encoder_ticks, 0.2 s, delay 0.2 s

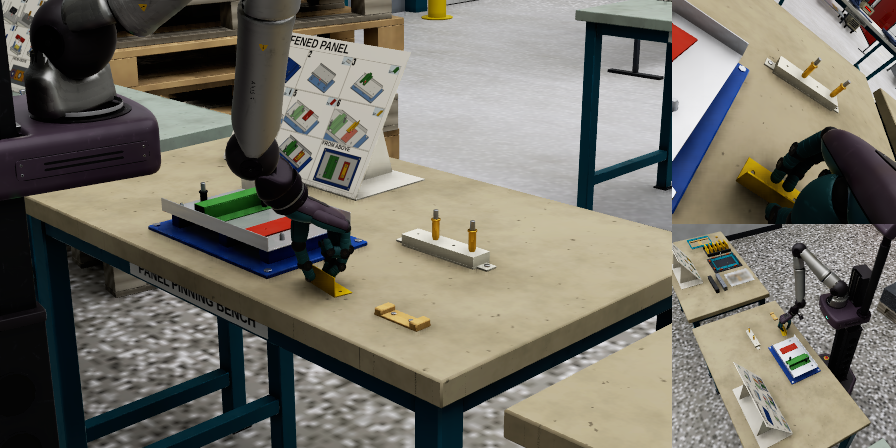R joints 55 64 21 131 -13 -39 -37, 377 -108 29, 0 0 -100, 100 0 0, 18, tips 15 30 125, 24 63 126, 6 63 125, -10 40 66, -21 39 60. Torso joints 851. Camera -415 -1499 653, 48 81 -32, 86 -51 -2
2674,2780,2289,3536,1896,1599,1622,18,15,30,125,24,63,126,6,63,125,-10,40,66,-21,39,60,851

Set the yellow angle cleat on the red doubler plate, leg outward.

2674,2784,2287,3534,1895,1596,1621,7,15,36,125,24,57,126,6,59,126,-10,40,67,-22,39,59,851
